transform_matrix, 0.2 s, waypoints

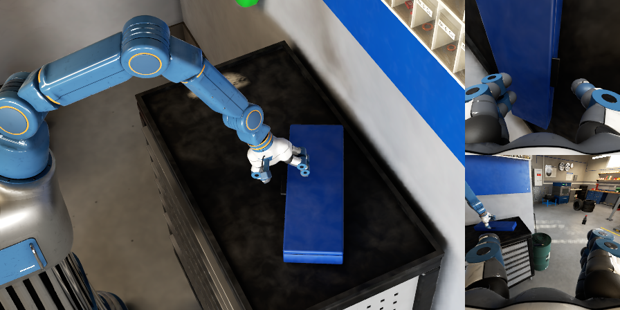R 378 -83 1362, 49 87 -9, 87 -49 -4, 115, tips 0 -72 116, 15 70 117, -15 70 117. L 238 697 1074, 17 35 -92, -40 -83 -39, 80, tips 0 52 116, 15 -51 117, -15 -51 117. Camera 1318 211 2557, -61 20 -76, 40 91 -8
right matrix: 0.077 0.868 0.490 0.378 0.060 -0.495 0.867 -0.083 0.995 -0.038 -0.090 1.362; gripper: 0.115; thumb: 0.000 -0.072 0.116; index: 0.015 0.070 0.117; middle: -0.015 0.070 0.117
left matrix: 0.901 -0.400 0.168 0.238 -0.434 -0.828 0.355 0.697 -0.003 -0.392 -0.920 1.074; gripper: 0.080; thumb: 0.000 0.052 0.116; index: 0.015 -0.051 0.117; middle: -0.015 -0.051 0.117

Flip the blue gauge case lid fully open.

right matrix: 0.077 0.868 0.490 0.377 0.060 -0.495 0.867 -0.083 0.995 -0.037 -0.090 1.362
left matrix: 0.901 -0.399 0.167 0.242 -0.433 -0.843 0.319 0.706 0.014 -0.360 -0.933 1.054; index: 0.015 -0.050 0.117; middle: -0.015 -0.050 0.117
